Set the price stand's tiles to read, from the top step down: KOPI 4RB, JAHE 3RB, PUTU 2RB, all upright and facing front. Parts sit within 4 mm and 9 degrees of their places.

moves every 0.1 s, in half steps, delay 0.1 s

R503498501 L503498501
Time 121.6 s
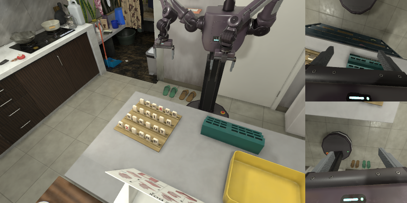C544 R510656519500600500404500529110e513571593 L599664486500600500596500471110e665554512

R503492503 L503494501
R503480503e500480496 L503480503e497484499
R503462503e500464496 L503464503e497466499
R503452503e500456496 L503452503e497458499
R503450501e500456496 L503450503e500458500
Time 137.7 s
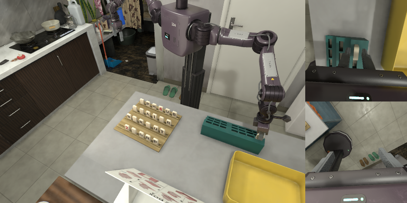C544 R426641578500600500445500584110e475556633 L634706386518598491452500412028e633606458

L493470503502502504500
L481474507503506503500
L449482508502514504500
L416488514502526504500
L388494519502542504500
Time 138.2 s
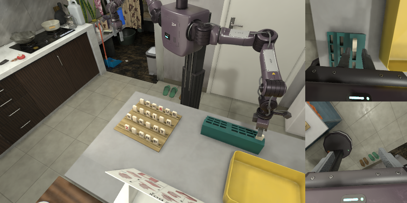C544 R426641578500600500445500584110e475556633 L628699387515599491448500415028e634605460

L369502521502558504500e492506484
L362508522503570503500e485504472
L362512522503578503500e477500460
L361516523503584503500e472504454
L363518524503586503500e463506444
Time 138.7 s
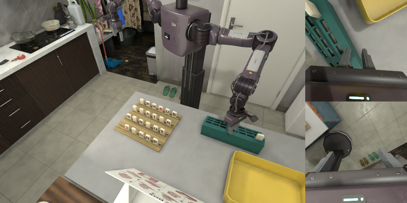C544 R426641578500600500445500584110e475556633 L592701392506599488410500457028e631605454

L361518524503586501500e449504433
L361518524504586500500e440508428
L361520524504586500500
L363518524504586500500
L366518525502586499500
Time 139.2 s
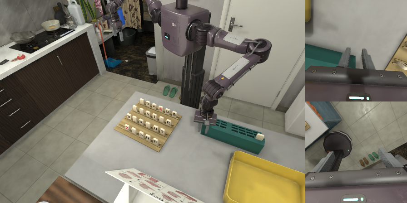C544 R426641578500600500445500584110e475556633 L554706398496600491407500538028e616607436

L366518525502586499500
L366518525501586497500
R502500504 L366516525501586497500e373512455
L366516525501586497500
L365512523501584497500
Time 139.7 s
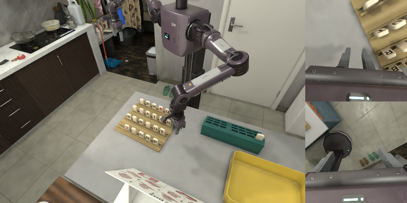C544 R425641578500600500445500584110e475556634 L516712404494600498466500594028e586611420

L369514526500582496500
L374512523498576496500
L388512521497562499500
L406510517497550499500
L433508511497534497500
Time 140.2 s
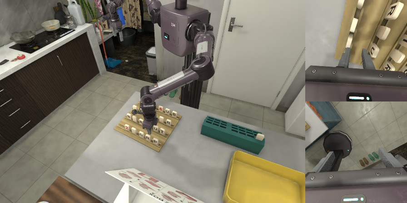C544 R425641578500600500445500584110e476556634 L481716409498600501537500593028e548614420

L455506508497518499500
L478506504499508498500
L492504502
hold
hold
